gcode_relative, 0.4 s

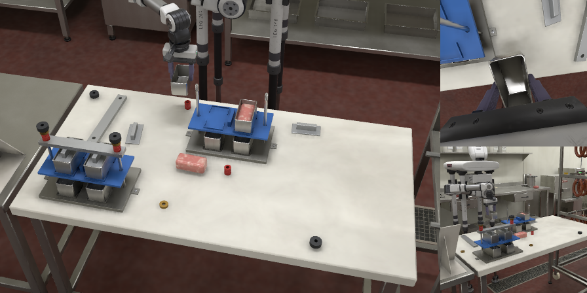R 571 -113 962, 0 0 -100, 8 -100 0, 58. Base. Camera 2085 381 2140, -70 -17 -69, -22 98 -1

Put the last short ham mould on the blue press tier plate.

G91 G1 X-0.7 Y92.6 Z24.7 A-0.2 B0.4 C-1.4 S45.8
